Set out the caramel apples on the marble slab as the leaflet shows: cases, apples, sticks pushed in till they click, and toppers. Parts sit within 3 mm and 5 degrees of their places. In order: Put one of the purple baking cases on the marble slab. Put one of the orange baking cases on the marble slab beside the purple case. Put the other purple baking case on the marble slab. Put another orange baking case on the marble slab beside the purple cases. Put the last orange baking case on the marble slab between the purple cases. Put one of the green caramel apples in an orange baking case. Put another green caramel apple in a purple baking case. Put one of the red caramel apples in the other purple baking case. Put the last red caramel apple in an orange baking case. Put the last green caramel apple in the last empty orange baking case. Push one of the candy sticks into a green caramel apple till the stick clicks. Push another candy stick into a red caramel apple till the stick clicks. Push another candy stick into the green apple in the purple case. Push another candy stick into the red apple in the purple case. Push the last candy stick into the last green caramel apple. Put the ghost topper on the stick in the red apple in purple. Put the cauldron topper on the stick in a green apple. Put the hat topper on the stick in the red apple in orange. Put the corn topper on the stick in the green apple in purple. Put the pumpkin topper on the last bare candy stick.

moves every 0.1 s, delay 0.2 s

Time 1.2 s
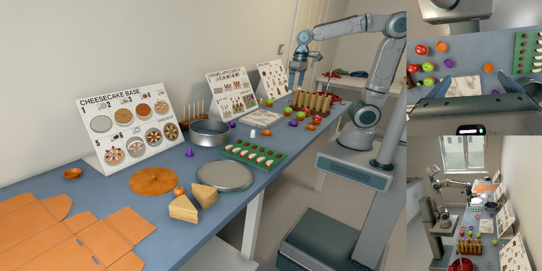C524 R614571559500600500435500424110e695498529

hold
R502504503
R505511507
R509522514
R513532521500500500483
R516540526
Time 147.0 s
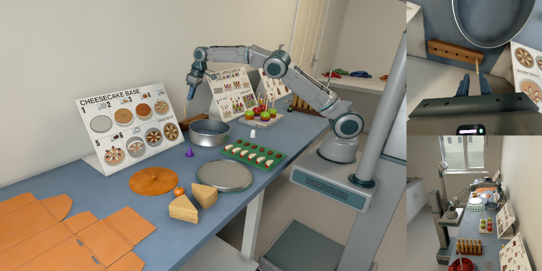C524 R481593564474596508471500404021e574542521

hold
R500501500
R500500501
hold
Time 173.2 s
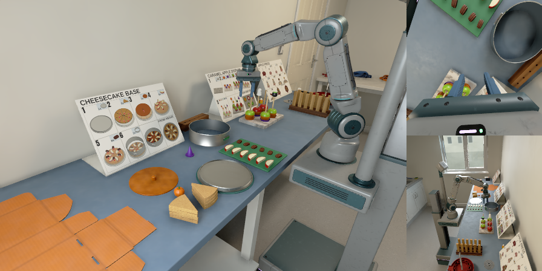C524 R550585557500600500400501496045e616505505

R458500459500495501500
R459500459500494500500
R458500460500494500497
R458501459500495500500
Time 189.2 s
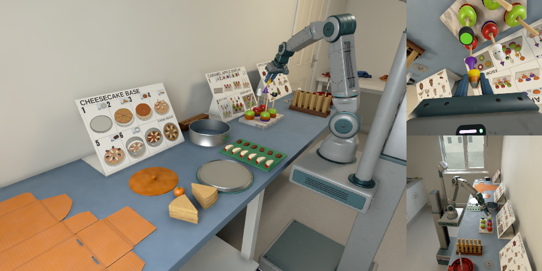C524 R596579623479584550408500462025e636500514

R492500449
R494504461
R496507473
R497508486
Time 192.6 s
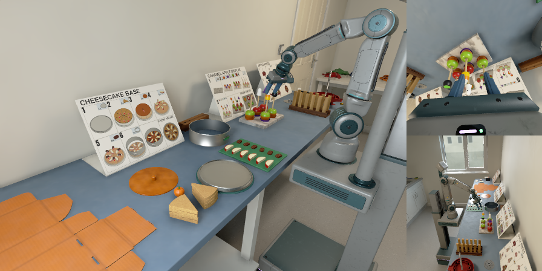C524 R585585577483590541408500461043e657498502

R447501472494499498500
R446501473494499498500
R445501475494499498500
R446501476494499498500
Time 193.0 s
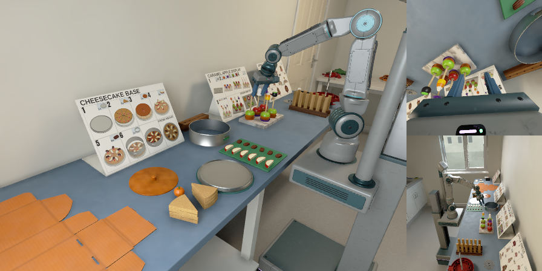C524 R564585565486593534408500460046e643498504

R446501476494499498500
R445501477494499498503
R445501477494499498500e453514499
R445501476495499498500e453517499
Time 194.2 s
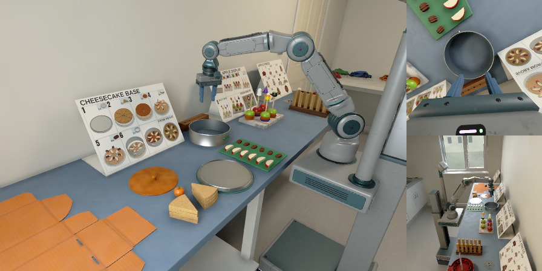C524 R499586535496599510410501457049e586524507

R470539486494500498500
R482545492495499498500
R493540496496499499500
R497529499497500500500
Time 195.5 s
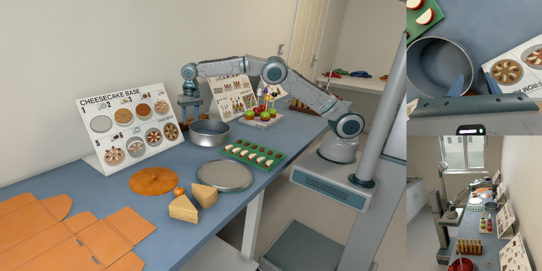C524 R485608528500600500410500456049e571544510

B461500504
B450499510
B441498510
B435498509
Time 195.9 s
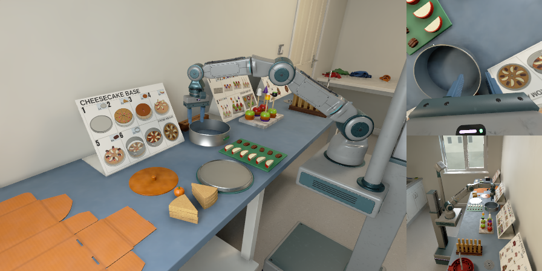C524 R496608522500600500409500458049e581544502

B431498506
B431498504
B435498503
B441498502
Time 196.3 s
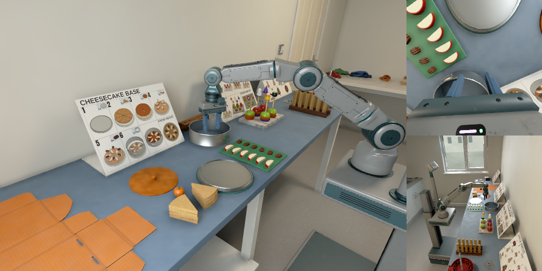C524 R515608501500600500410500457049e600544483

B450498500
B461498499
B474498497
B489499497
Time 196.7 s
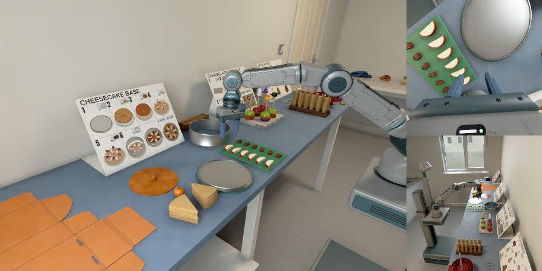C524 R530608485499600500410500456049e616544468

B503499503
B517499519
R499501500 B529500539
R499500498 B541501559
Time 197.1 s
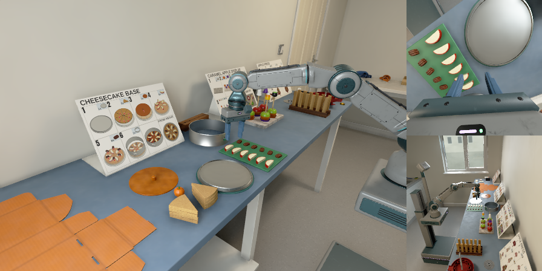C524 R530608484499600500411500455049e616544467

R499501497500499499500 B549502572
B555503578
B557503581
R500499499 B556504579
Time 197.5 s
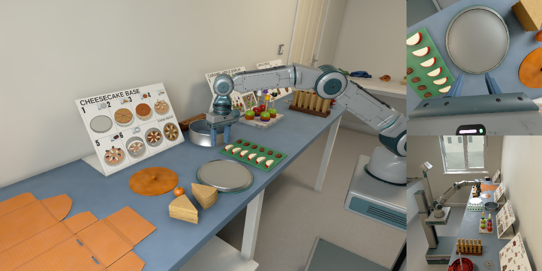C524 R512608463500600500420500440049e599544461

B551503573
B544503563
B533502547
R500499502 B521501531
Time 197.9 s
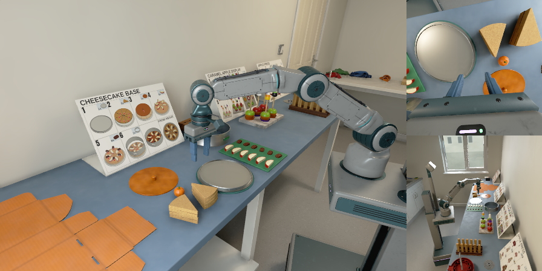C524 R496608437500600500433500426049e582544452

R501499502
R501499503
hold
hold
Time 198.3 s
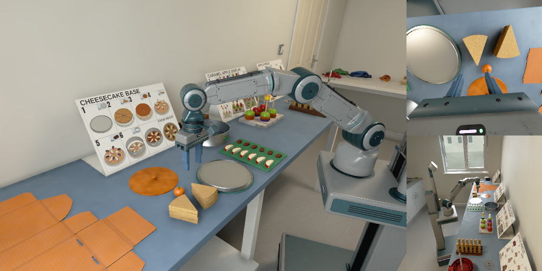C524 R493608429500600500438500422049e578544449

hold
R500500500
hold
hold
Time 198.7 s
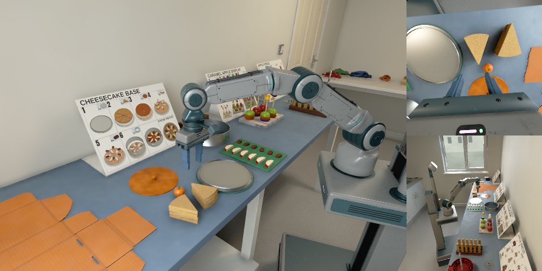C524 R493608430500600500437500422049e578544449

hold
R494505497501500502500
R487512493503499503500
R479521487505499505500
R476526485505499507500
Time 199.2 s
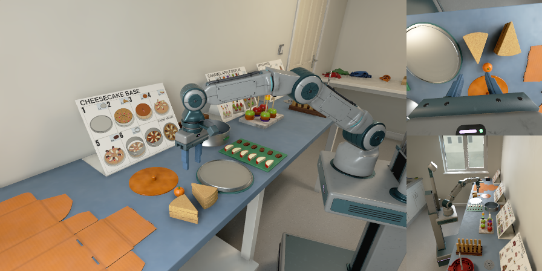C524 R490610429498600502438500422049e576547448

R479526487505499507500
R485522492504498505500
R491514496502499503500
R496508499
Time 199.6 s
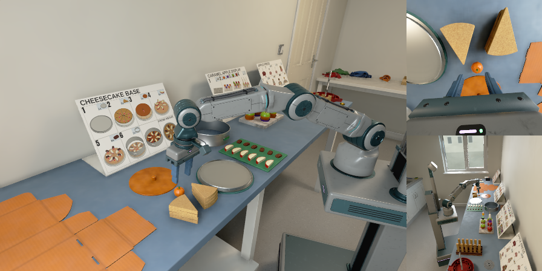C524 R482620424490599508439501421049e572559443

hold
hold
hold
hold
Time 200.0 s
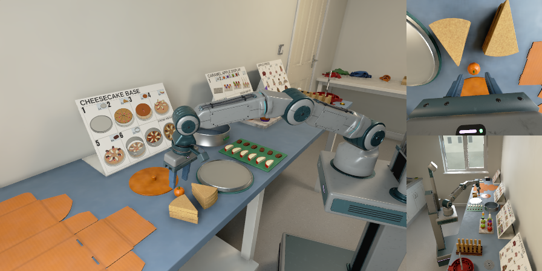C524 R481622423489599508439500421049e572560443

hold
R500506501
R500512501
R500519501
R500521501
R501519501
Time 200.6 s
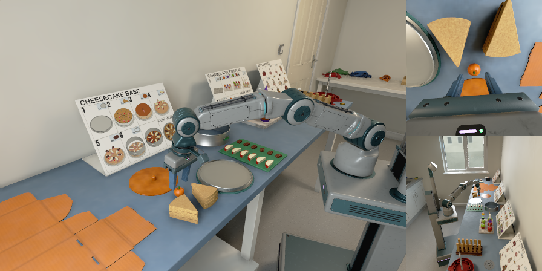C524 R481625423489599508439500421049e571561443

R500513500
R500507499
R500505500500500500460
R500503500500500500460
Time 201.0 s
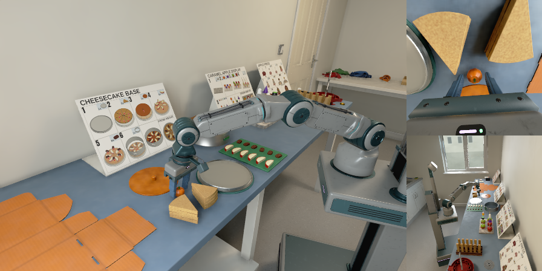C524 R481632424489599508439500421049e571562442

R500502501500500500465
R500502500
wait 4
R501493501
R502484503
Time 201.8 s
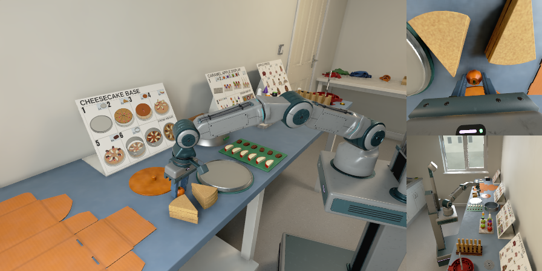C524 R481633424489599508439500421034e571562442

R507474514
R513471527
R518471539
R522475545
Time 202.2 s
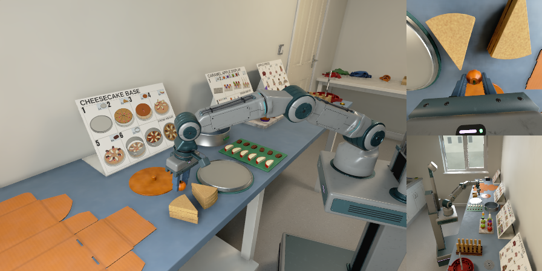C524 R484625428489599508439500421034e574553444

R524478547
R525480548
R524482549
R525484550
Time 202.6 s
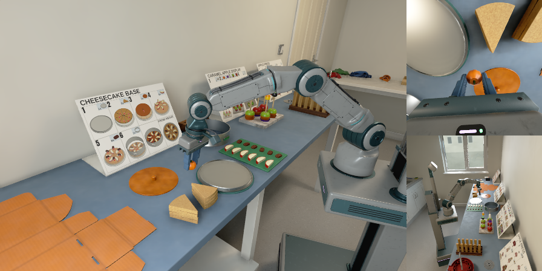C524 R492616447488599508439499421034e583535453

R525485550
R525485550
R525486549
R525486549
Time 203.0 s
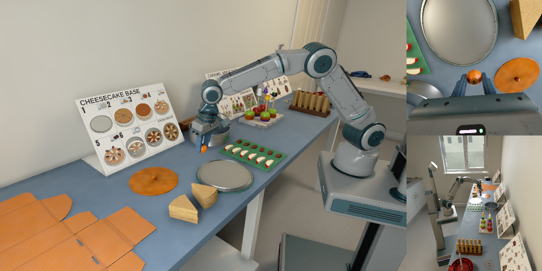C524 R502610467488599508439500421034e591524462

R525486549
R525487550
R525488550
R525488550
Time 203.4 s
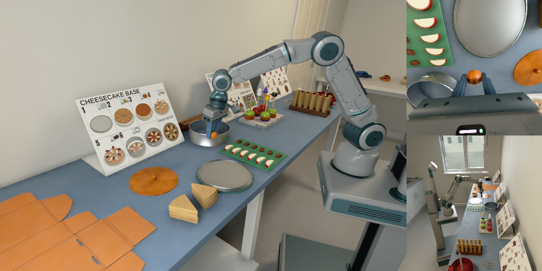C524 R512604487488599509439500421034e600516471

R525488550
R525488550500501499500
R525489550
R525489550
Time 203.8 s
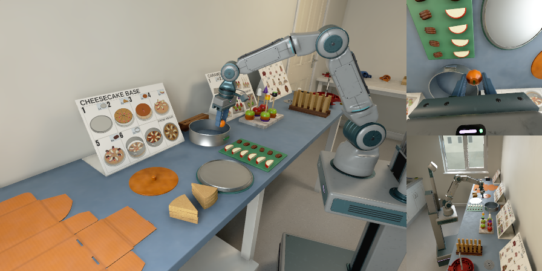C524 R521600507489599509439500421034e607512478

R525489550500500500500
R525489550
R525489550
R525489550
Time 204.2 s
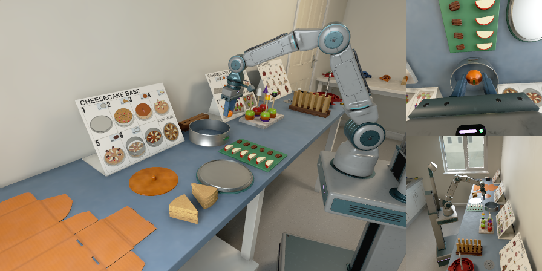C524 R531595527489599508439500421034e612510485

R525489550
R525489550
R525489550
R525489550
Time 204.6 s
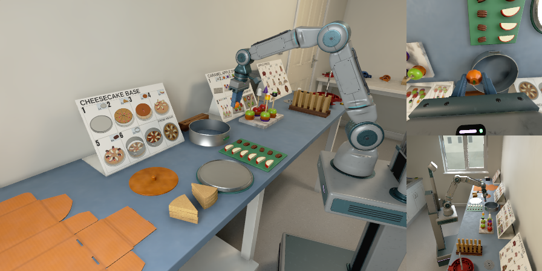C524 R541591548489599508439500421034e615509492

R525489550
R525489550
R526490550
R525490550
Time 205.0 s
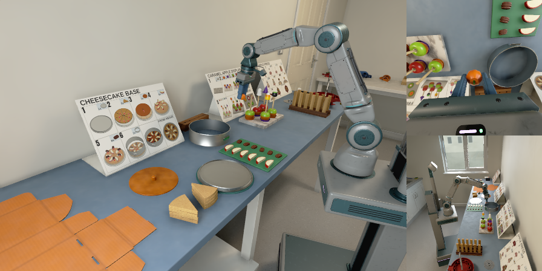C524 R551586568489599509439500421034e616511500

R525490550
R525490550
R524492547
R521494542e497516526
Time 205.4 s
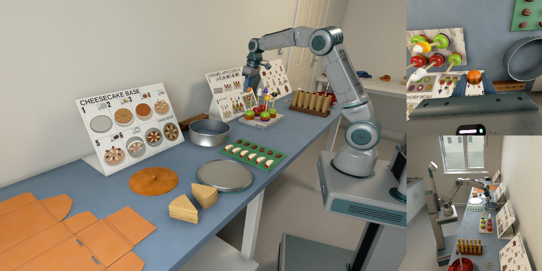C524 R561582588489599509439500421034e616515511

R516499533
R511503522
R506505512
R503504504
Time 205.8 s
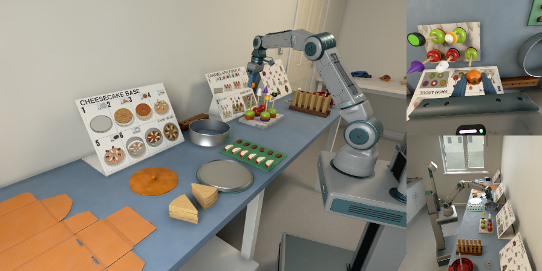C524 R567581602489599509439500421034e615521520

R500503501
hold
hold
hold
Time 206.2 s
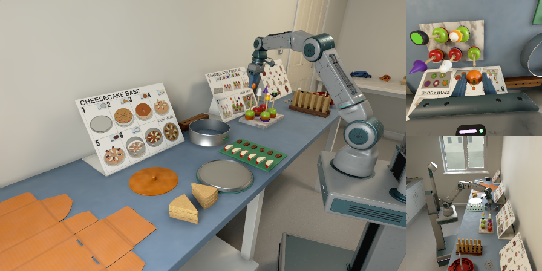C524 R568583603489599509439500421034e615521521

hold
R501507498
R503514497
R503521496
R502521497
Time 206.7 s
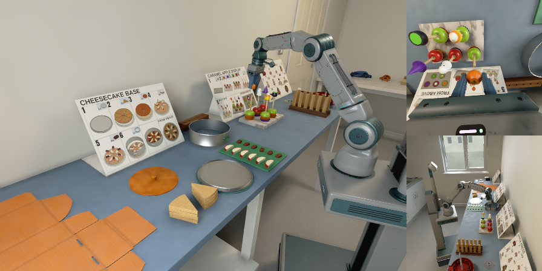C524 R568585603489599509439500421034e615521520

R501518499
R501513500
R501510500
R500509500
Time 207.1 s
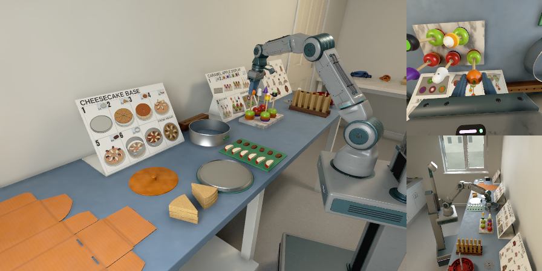C524 R569592602489599509439500421034e615521520

R500508500
R500506500500500500516
R500503500
R500501500
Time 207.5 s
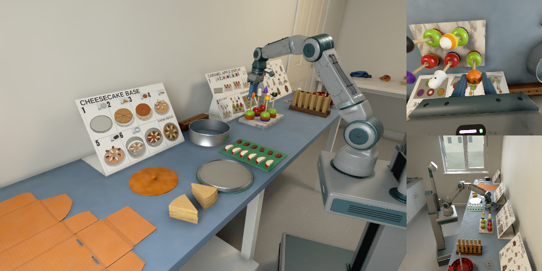C524 R569596602489599509439500421039e614522521

hold
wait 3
R500492500
R500483499500500500509
R501471499
